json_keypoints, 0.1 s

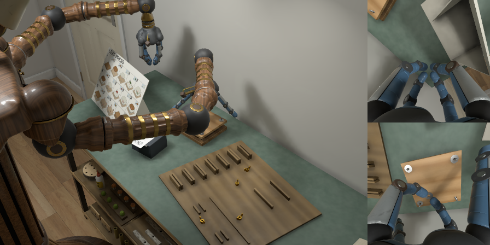R 811 -85 103, -1 0 -100, 80 60 -1, 15, tips 0 -17 163, 141 0 162, 0 18 163, -138 0 165. L 804 283 239, 0 0 -100, -100 -8 0, 16, tips 0 18 179, 18 0 179, 0 -18 178, -18 0 179. Base. Camera -195 -1207 1193, 49 63 -60, 76 -65 -5
{"right": {"points": [812.4, -84.6, 222.9, 796.8, -95.3, 103.1, 824.7, -74.4, 102.7], "thumb": [0.0, -16.9, 162.6], "index": [141.3, -0.1, 161.8], "middle": [0.2, 17.6, 162.7], "ring": [-138.0, 0.1, 164.5]}, "left": {"points": [804.7, 282.8, 358.6, 786.5, 281.1, 238.6, 822.5, 284.1, 238.6], "thumb": [0.0, 17.8, 178.8], "index": [17.7, 0.1, 178.8], "middle": [0.3, -17.9, 178.3], "ring": [-17.6, 0.4, 179.4]}, "base": [0.0, 0.0, 0.000]}

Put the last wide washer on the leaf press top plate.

{"right": {"points": [839.7, -39.3, 225.3, 827.9, -50.2, 105.3, 851.5, -28.3, 105.3], "thumb": [0.0, -15.8, 161.9], "index": [141.7, -0.2, 161.7], "middle": [-0.1, 15.7, 161.6], "ring": [-141.0, 0.1, 161.9]}, "left": {"points": [804.9, 283.1, 358.5, 786.5, 281.2, 238.6, 822.8, 284.2, 238.5], "thumb": [0.0, 17.7, 179.2], "index": [17.7, 0.0, 179.3], "middle": [0.3, -18.2, 178.5], "ring": [-17.5, 0.4, 179.4]}}
